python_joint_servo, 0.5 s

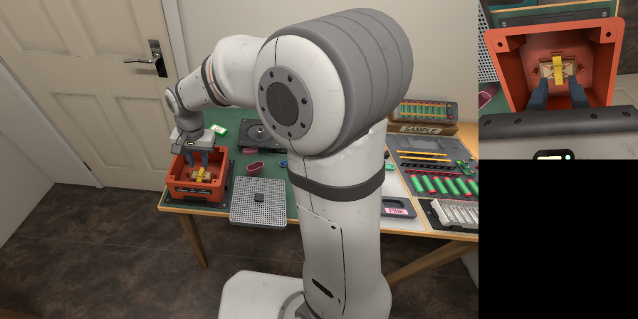R joints -44 19 106 0 56 42, 409 343 86, 0 0 -100, -3 100 0, 31. Torso joints 352. Base. Head 8 48. Camera 2 161 579, 66 9 -74, 14 -99 0
arm.servo_j([-0.775, 0.325, 1.847, 0.004, 0.972, 0.738])
arm.gripper.move(0.031)
torso.move(0.352)
base.move(0.000, 0.000, 0.000)
head.move(0.140, 0.837)

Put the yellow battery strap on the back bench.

arm.servo_j([-0.776, 0.379, 1.897, 0.005, 0.866, 0.739])
